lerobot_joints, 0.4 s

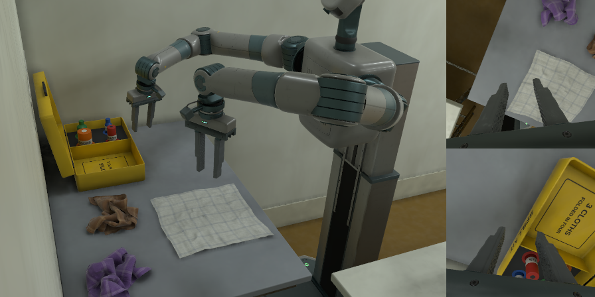R joints 77 63 -82 102 -108 91 -69, 595 -474 158, 7 -19 -98, 96 30 1, 54. L joints 119 36 -112 109 -69 79 -80, 563 174 337, 0 0 -100, 56 -83 0, 44. Torso joints 764. Base. Camera 973 1223 1045, -34 -80 -49, -93 37 4
{"right_j1.pos": 76.8, "right_j2.pos": 63.1, "right_j3.pos": -82.1, "right_j4.pos": 101.6, "right_j5.pos": -108.1, "right_j6.pos": 90.8, "right_j7.pos": -68.6, "right_grip.pos": 42, "left_j1.pos": 119.3, "left_j2.pos": 36.1, "left_j3.pos": -111.9, "left_j4.pos": 108.6, "left_j5.pos": -69.1, "left_j6.pos": 79.5, "left_j7.pos": -80.1, "left_grip.pos": 35, "t1.pos": 763.9, "forward.pos": 0.0, "left.pos": 0.0, "turn_left.pos": 0.0}

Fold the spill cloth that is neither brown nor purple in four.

{"right_j1.pos": 75.0, "right_j2.pos": 62.0, "right_j3.pos": -80.8, "right_j4.pos": 117.4, "right_j5.pos": -104.5, "right_j6.pos": 95.0, "right_j7.pos": -46.5, "right_grip.pos": 42, "left_j1.pos": 117.8, "left_j2.pos": 35.4, "left_j3.pos": -116.5, "left_j4.pos": 120.4, "left_j5.pos": -75.1, "left_j6.pos": 70.9, "left_j7.pos": -52.3, "left_grip.pos": 35, "t1.pos": 764.6, "forward.pos": 0.0, "left.pos": 0.0, "turn_left.pos": 0.0}
